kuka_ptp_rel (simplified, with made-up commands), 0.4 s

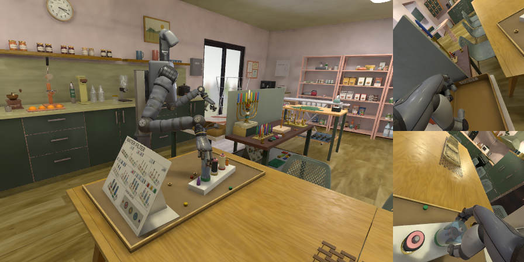R joints -28 21 33 118 -1 -84 61, 265 -550 910, -1 0 -100, 17 -98 0, 57, tips 15 11 124, 24 83 126, 6 83 125, -10 40 65, -21 39 59. L joints 4 32 11 117 51 -88 -21, 460 320 1018, 0 0 -100, -86 51 0, 28, tips 16 -17 107, 16 -77 108, 6 -44 74, -10 -41 66, -21 -39 59. Torso joints 838. Base. Camera 56 -1550 1361, 14 95 -27, 99 -14 3

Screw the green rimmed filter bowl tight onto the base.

R: PTP_REL {A1 -18.72, A2 11.48, A3 3.90, A4 -3.07, A5 28.10, A6 29.67, A7 -27.26}
R: GRIP(49.8)
R: SET_thumb({thumb_x 0.0, thumb_y 5.1, thumb_z 0.0})
R: SET_index({index_x 0.1, index_y -4.9, index_z 0.0})
R: SET_middle({middle_x 0.0, middle_y -5.2, middle_z 0.0})
R: SET_ring({ring_x 0.0, ring_y 1.0, ring_z 1.3})
L: PTP_REL {A1 -0.14, A2 -0.07, A3 -0.01, A4 -0.11, A5 -0.07, A6 0.20, A7 -0.15}
L: GRIP(28.1)
SET_torso({t1 1.4})
